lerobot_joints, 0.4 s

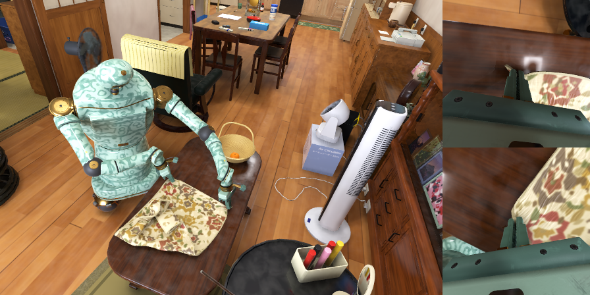R joints 83 -9 -95 86 67 -80 38, 446 209 489, 9 40 -91, 99 -12 5, 4. L joints 82 40 -51 57 77 -87 -106, 736 428 490, 20 10 -97, 61 -79 4, 3. Torso joints 12. Camera 1501 -81 1598, -69 38 -62, 42 90 9
{"right_j1.pos": 83.1, "right_j2.pos": -9.4, "right_j3.pos": -94.5, "right_j4.pos": 86.3, "right_j5.pos": 66.8, "right_j6.pos": -79.8, "right_j7.pos": 37.9, "right_grip.pos": 3, "left_j1.pos": 81.6, "left_j2.pos": 40.1, "left_j3.pos": -50.8, "left_j4.pos": 57.4, "left_j5.pos": 77.2, "left_j6.pos": -87.1, "left_j7.pos": -106.5, "left_grip.pos": 3, "t1.pos": 12.1}

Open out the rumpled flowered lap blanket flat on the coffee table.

{"right_j1.pos": 83.5, "right_j2.pos": -9.3, "right_j3.pos": -94.1, "right_j4.pos": 87.1, "right_j5.pos": 67.8, "right_j6.pos": -80.7, "right_j7.pos": 38.5, "right_grip.pos": 0, "left_j1.pos": 81.8, "left_j2.pos": 40.4, "left_j3.pos": -50.6, "left_j4.pos": 58.0, "left_j5.pos": 77.6, "left_j6.pos": -88.0, "left_j7.pos": -105.9, "left_grip.pos": 0, "t1.pos": 12.3}
